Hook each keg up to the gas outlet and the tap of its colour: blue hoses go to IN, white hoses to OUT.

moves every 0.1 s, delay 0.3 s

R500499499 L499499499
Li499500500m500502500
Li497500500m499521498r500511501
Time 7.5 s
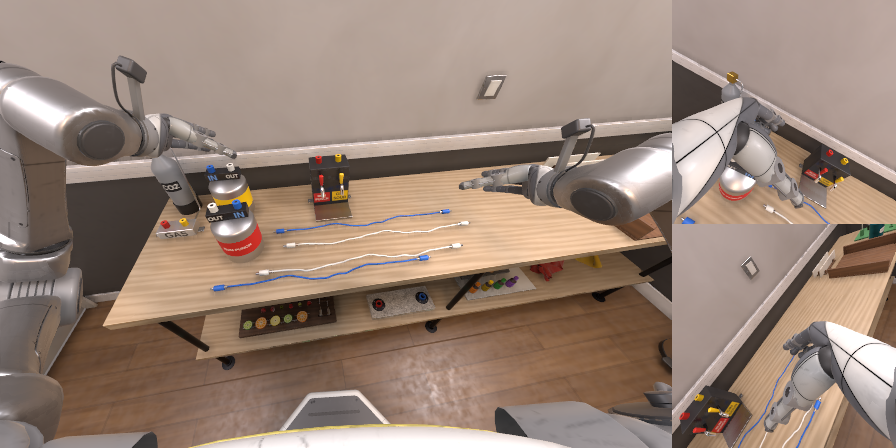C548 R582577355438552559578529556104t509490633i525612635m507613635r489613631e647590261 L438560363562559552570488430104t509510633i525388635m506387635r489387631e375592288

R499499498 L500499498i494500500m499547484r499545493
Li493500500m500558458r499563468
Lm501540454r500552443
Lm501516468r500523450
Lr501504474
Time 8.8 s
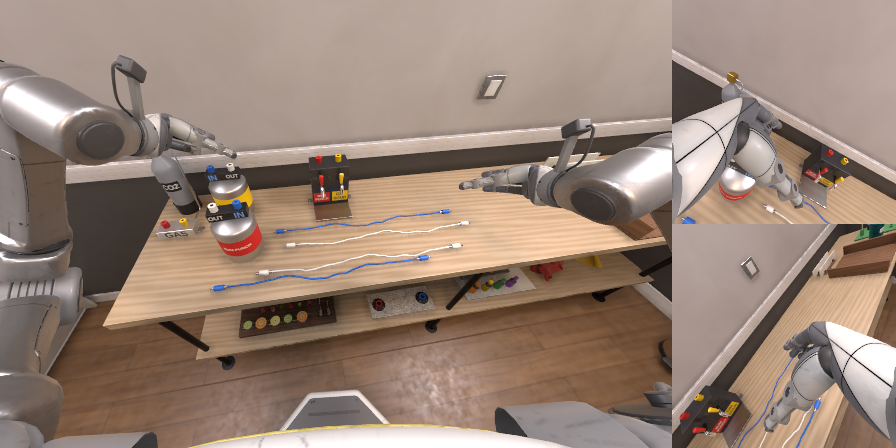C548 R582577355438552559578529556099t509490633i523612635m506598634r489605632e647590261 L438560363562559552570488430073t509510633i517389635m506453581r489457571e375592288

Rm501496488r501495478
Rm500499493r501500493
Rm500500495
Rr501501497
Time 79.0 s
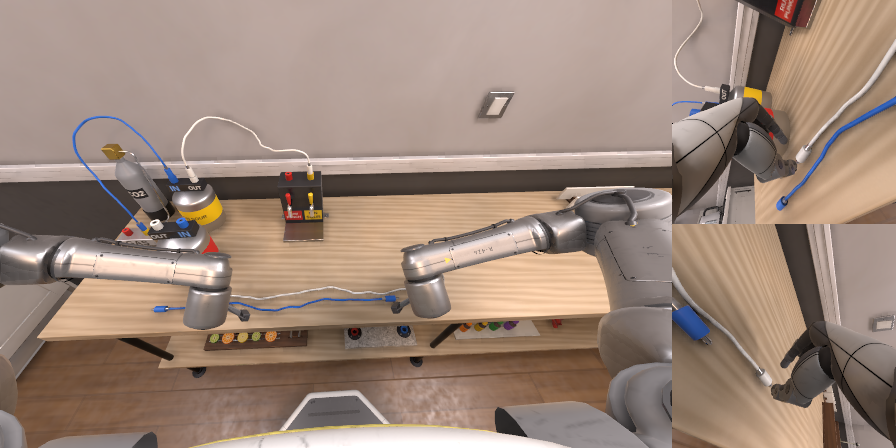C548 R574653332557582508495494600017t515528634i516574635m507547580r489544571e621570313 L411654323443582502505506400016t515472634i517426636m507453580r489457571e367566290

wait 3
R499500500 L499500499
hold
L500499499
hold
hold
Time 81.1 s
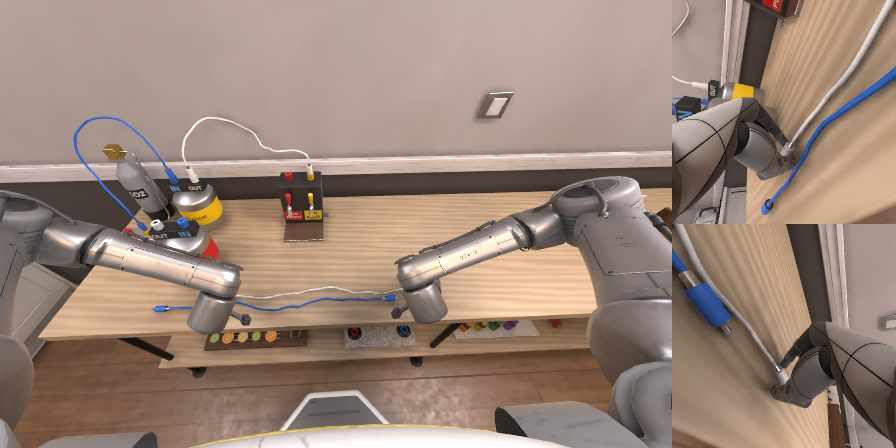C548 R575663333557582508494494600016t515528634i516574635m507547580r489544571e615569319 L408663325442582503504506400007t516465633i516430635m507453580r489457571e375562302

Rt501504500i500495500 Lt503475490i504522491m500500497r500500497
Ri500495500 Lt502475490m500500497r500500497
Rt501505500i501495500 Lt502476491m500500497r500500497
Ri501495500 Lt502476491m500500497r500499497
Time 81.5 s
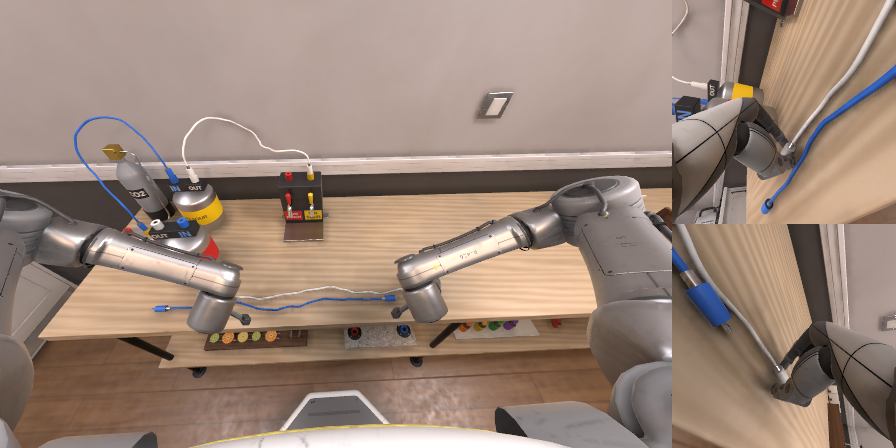C547 R575663333557582507494495600013t515529634i517569635m507547580r489544571e615569319 L408663324442582502505506400003t516463633i517436634m507453577r489457568e375562302

Rt501506500i501495500 Lt502476491m500500497r500499497
Rt501507500i500495500 Lt503476491m500500497r500499497
Rt501508500i499499500 Lt503476491m500500497
Rt501513496i501490496m500500499r500500499 Lt503476491m500499497r500499498
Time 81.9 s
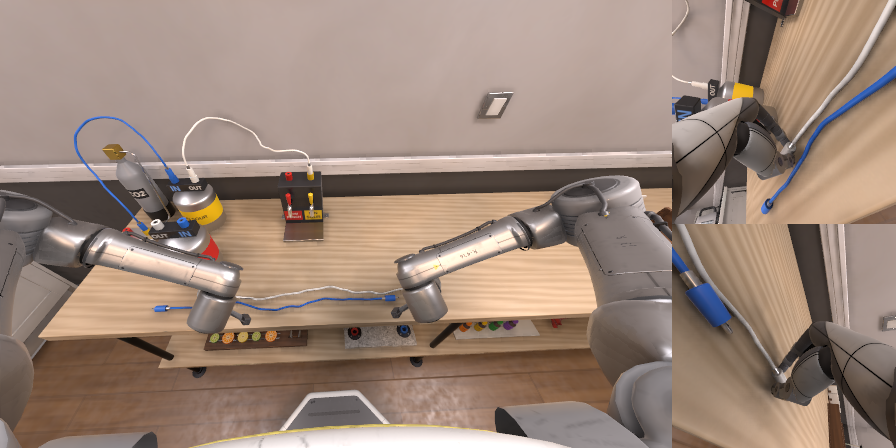C547 R575663333557581507494495600010t515529635i517563636m507547580r489544571e615569320 L408663325442582502505506400002t516463633i520435634m507453573r489456564e375562302

Rt503523492i504480491m500500497r500500497 Lt503476491
Rt504532487i506473486m500500496 Lt503476490m500499499r500498499
Rt503532488i504476488r500500497 Lt503476490
Rt504532489m500500497r500500497 Lt503476490
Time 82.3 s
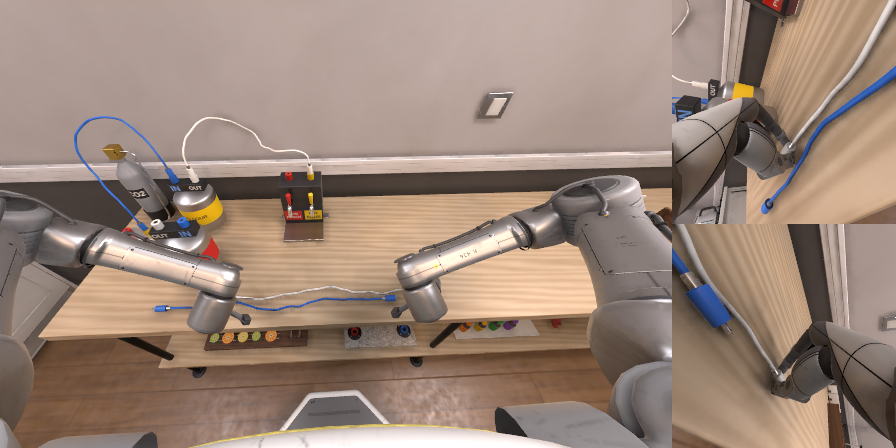C547 R575663333558581507495495600007t515530636i517561636m507547580r489544571e615569320 L408663325442582502505506400002t516463633i520435634m507453569r489455561e375562302

Rt504532488m500500497r500500497
Rt504532488m500500497r500501497
Rt504532488m500500497r500501497
Rt504537485i504473486m500500497r500501497 Lt505472488i503527488
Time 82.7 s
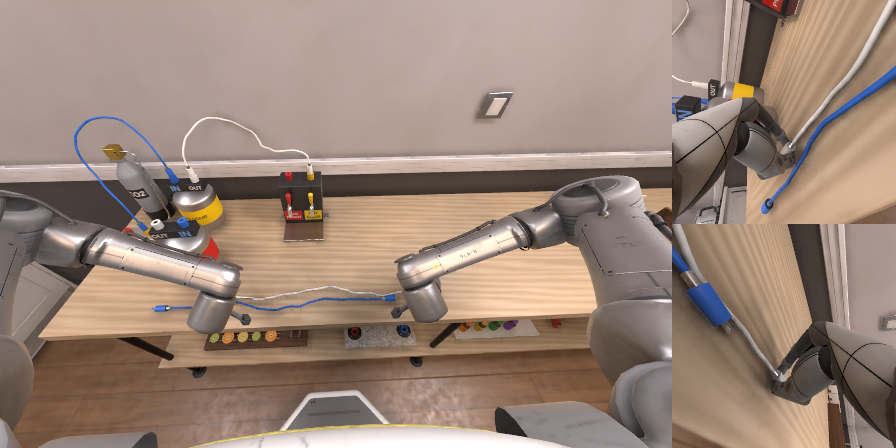C547 R575663333558581507494495600006t515530635i519558635m507547575r489544567e615569320 L408663325442582502505506400003t517463633i520435634m507452568r489453560e375562302

R500501503t506542481i506468481m500500497r500501497 L501501501t506466484i504532484
R500497505501501501500t506542481i506467481m500501497 L501497502t506465483i506533483
R501488509502502503500t506543480i507465480r500501498 L504488504500500497500t506464482i507533483
R502478510503502505500t505540482i506468482m500501498r500501499 L507478504500499495500t506467484i506531485
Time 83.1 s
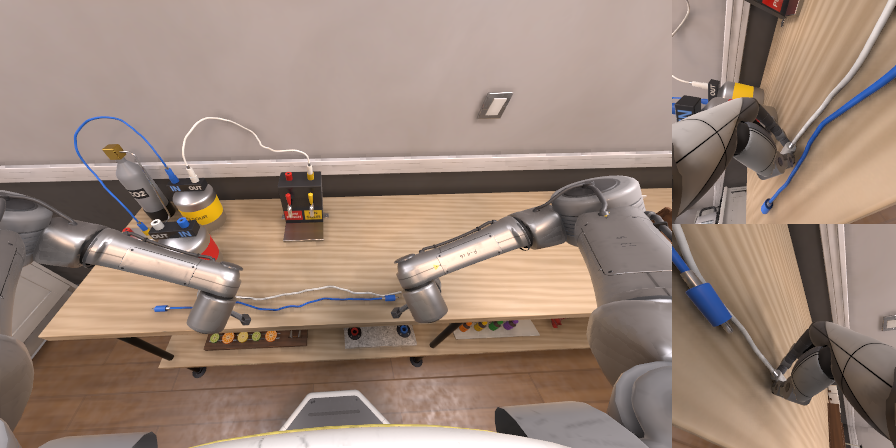C547 R575663333557581507495495600006t515531635i519558635m507547571r489545563e615569320 L408663325442582502505506400003t517462633i518435634m507452568r489453560e375562302

R505469510504504508500t504532488i505474488m500501498r500501499 L510468504501499491500t505474490i505524490m500499499r500500499
R507463511506506511500t503524492i503481492m500501498r500501499 L512462504501500488500t504482494i503517494m500499498
R510461510507507514500t503521493i503483493 L514460504501500486500t504483494m500499499
R512461510508507515500t502521494i503482493 L515461504501500484500t504478492i504521492
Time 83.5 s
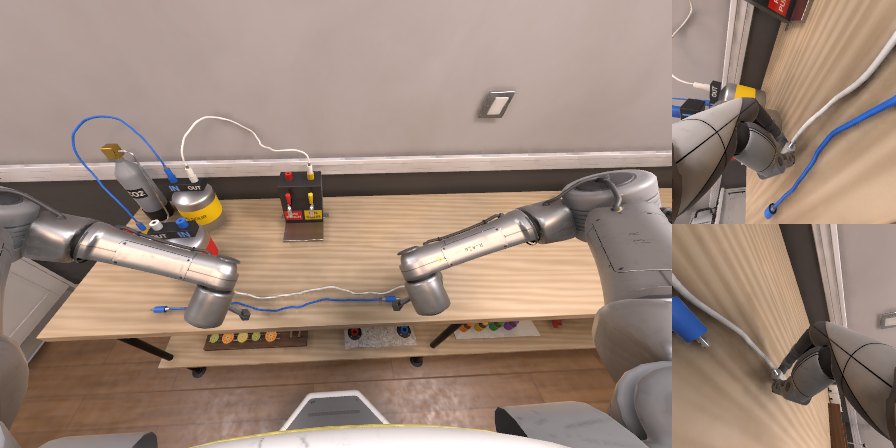C548 R576658336554584508497493600005t516532634i518559635m507548568r489546560e618564317 L410659325446584502505506400002t517462633i517435634m507452568r489453560e374558300

R515463511508507516500t502521494m500500501 L516464505501500483500t505474490i505525490m500500501
R517466511507508516500t502521494 L517466505501499483500t505471487i505528487r500500501
R519470511507508515500t503523493i504479491r500500501 L519469506501499483500t505468485i506532485
R520472512508508515500t502521493i503481492 L520472507501500483500t506465482i507535482
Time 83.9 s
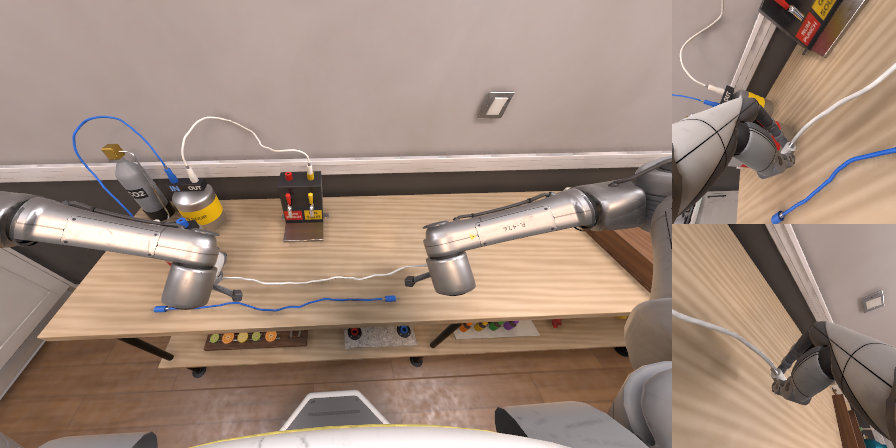C548 R579642341538592512509484598006t516532634i518560636m507549567r489547559e630550309 L417642328464593503507506400004t517462633i517435635m507451567r489453559e367543292

R520473513508508516500t502521493 L520473508501500483500t506465482
R520474513508508516500t502523492i504479491 L520473508501500482500t506465482
R521474513508508515500t502523492 L520474508501499482500t506465482
R521474513508508515500t502521493i504481492 L520475508501499483500t506465482
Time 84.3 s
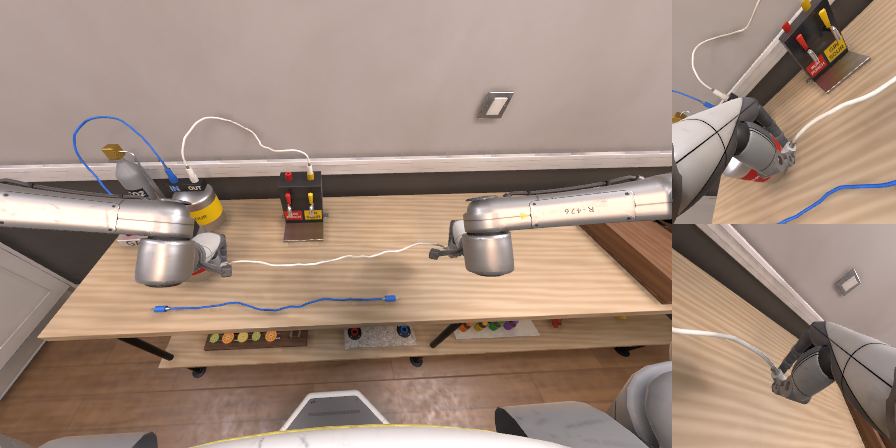C548 R586629347517597519525477594006t516532635i517560636m507549568r489547560e641538292 L426629331488599505509506401003t517462633i517435635m507451567r489453560e362534283

R520475514508507516500t502521493 L521476509502500483500t506465482e499492493
R520476516508508516500t502520494 L523476510502500483500t506465482
R520478518508508516500t502522493i500479491 L525478511501500483500t506465482
R520480520508508516500t502520494i499481492 L526480512501500482500t506465482
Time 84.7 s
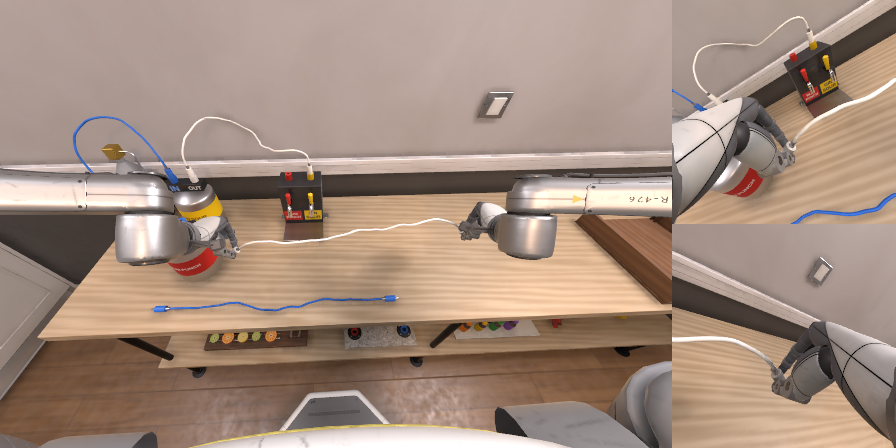C548 R594618354497596529542475587006t516533634i519560636m507549568r489547560e648531277 L436618335513599506511505401002t517461633i517435635m507451567r489453560e360529277

R520482521508508515500t502520494 L527481512501499482500t506465482
R520482522508508515500t503521494 L528481513501499483500t506465482
R519481522508508515500 L529482513502500483500t506465482
R519482523508508515500 L530482514502500483500t506465482
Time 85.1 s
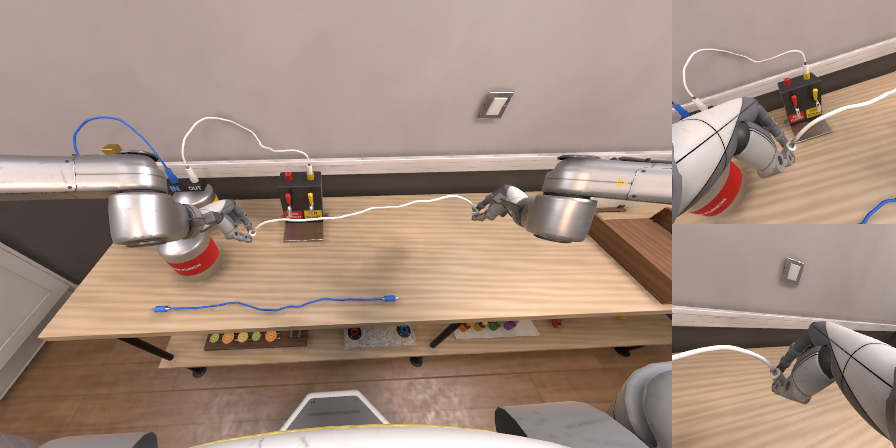C548 R602608363479589541558478579006t516533635i520560636m507549568r489547560e650527267 L448608340538592508512504401002t517461633i517435635m507451567r489453560e360528276

R519483526508507516500t503521493 L531483515501500483500t506465482
R520484529507507515500t503521493 L532484517501499483500t506465482e509513520
R520486533507508514500t504525491i502477489 L534486519502499484500t506465482e514517525
R518488536507507513500t505529489i503473487 L535488521502500485500t506465482
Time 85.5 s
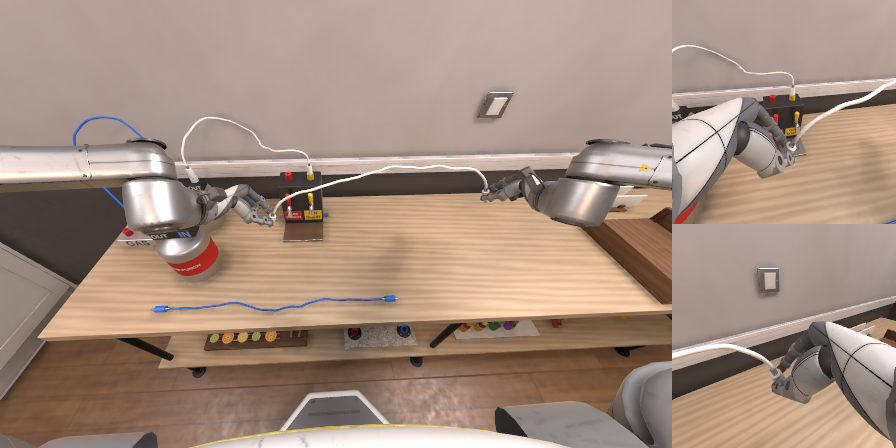C548 R610600374465577554571484569006t516533635i520560636m507549568r489547560e651527264 L462599347560580510514502401002t517461633i517435635m507451567r489453560e361531281

R515491533506506511500t505532487i504470485 L531490519501500487500t506465482i507535481
R512493527505505509500t506536484i507467482e495505519 L525493515501499490500t506465482
R508494516503504505500t506539481i508464479 L515495509501499493500t505465482
R503495507502502502500t506541481i508462478 L507497504t505465482
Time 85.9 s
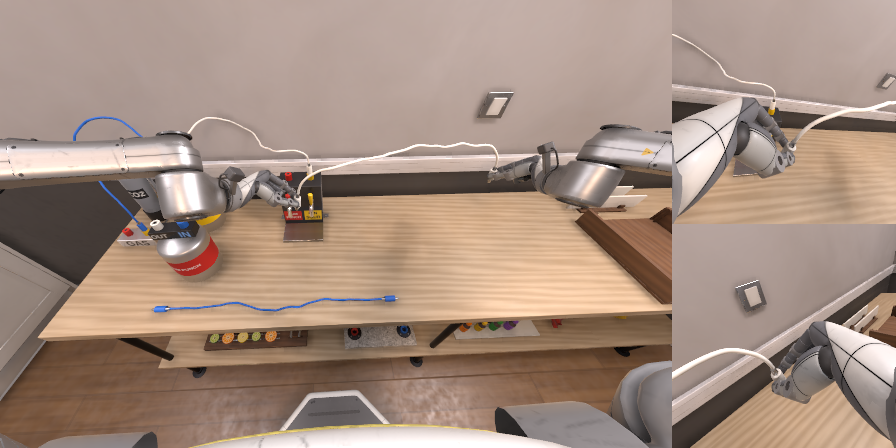C548 R618594389456562565580495560006t516533635i518560636m507549568r489547560e650529268 L477593356576563511514501401002t517461633i517435635m507451567r489453560e366537291

R500497501t506538483i508465480 L502498500t505468485i507533484
Rt505530488i506471486m500500499r500500499 L500499498501500499500t504476490i505526489m500500499r500500499
Rt504522492i504479491m500500498 Lt503483494i503518493
Rt503520494i503481493m500500499 Lt503485495i503516494
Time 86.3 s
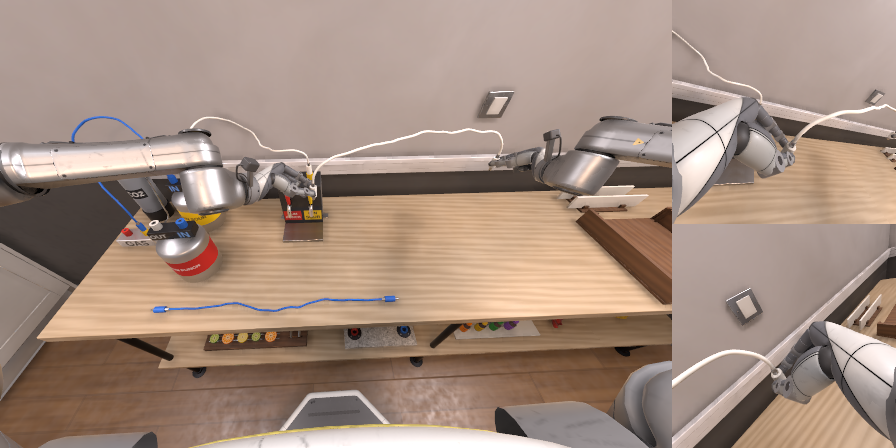C548 R622591397454555570583500555005t516533634i517560636m507549568r489547560e649530273 L485590361583555512515499401002t517461633i517435635m507451567r489453560e370543296

Lm500500501
Rm500500501
R498498498
L498499498
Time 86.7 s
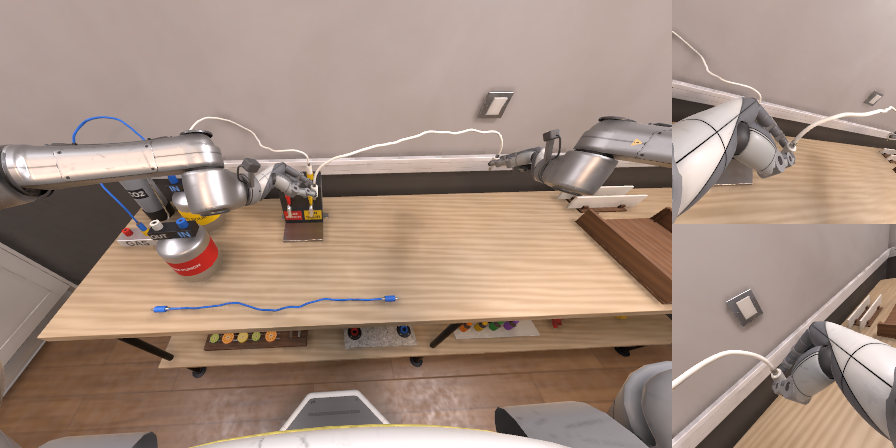C548 R622591398454554570583500555006t516533634i517561636m507549566r489547559e649530273 L486590361583554513515500401003t516462634i517435635m507451566r489453559e370544296

R498498499
hold
hold
hold
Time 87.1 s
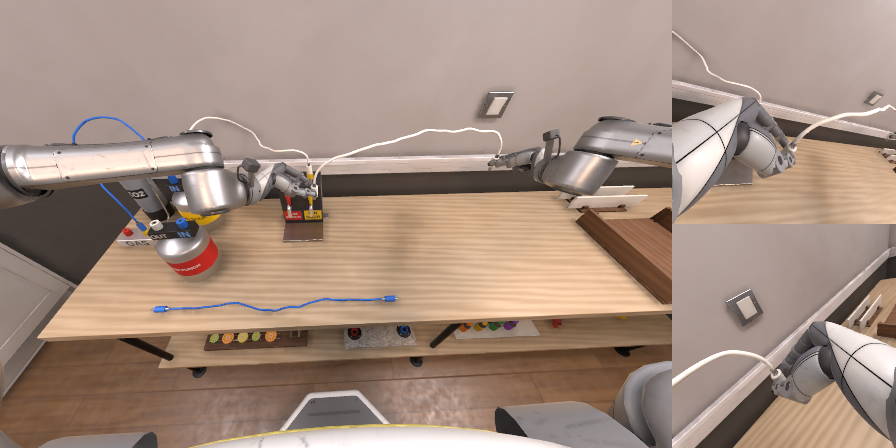C548 R622591398454554570583500555007t515532635i517560636m507549567r489547559e649530273 L486590361583554513515500401004t516463634i517435635m507451567r489453559e370544296

B500502500
B499507500
R498498498 B499514500
B498522500
Rt503521493i504481492r500500501 B498530500
